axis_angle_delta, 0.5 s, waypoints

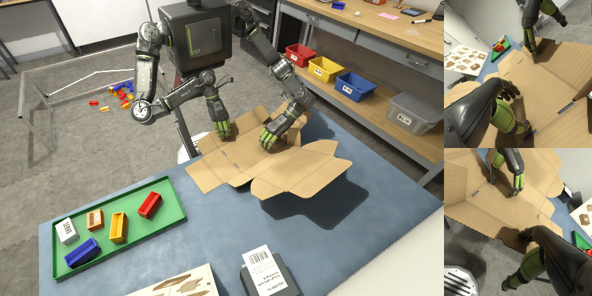R 349 -64 36, -12 0 -99, 99 1 -12, 96, tips 15 -12 123, 21 106 124, 4 106 125, -12 107 122, -28 104 102. L 527 79 22, 0 -12 -99, -1 99 -12, 60, tips 15 -10 124, 21 -84 125, 4 -84 125, -12 -84 122, -28 -87 109. Base. Camera 1061 -405 760, -61 29 -74, 47 88 -4

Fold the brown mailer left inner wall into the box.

right position: -1.7 1.1 -0.5; rotation: 0.15 -0.98 -0.12 3.7; gripper: 9.6; index: 0.0 0.0 0.0; middle: -0.1 -0.3 0.1; ring: 0.0 0.0 0.0; little: 0.0 0.0 0.0
left position: -0.4 0.2 -0.3; rotation: -0.15 0.03 -0.99 5.4; gripper: 6.4; thumb: -0.2 0.4 0.0; index: 0.0 0.0 0.0; middle: 0.1 0.0 0.0; ring: 0.0 0.0 0.0; little: 0.0 0.0 0.0
base: 0.0 0.0 0.0
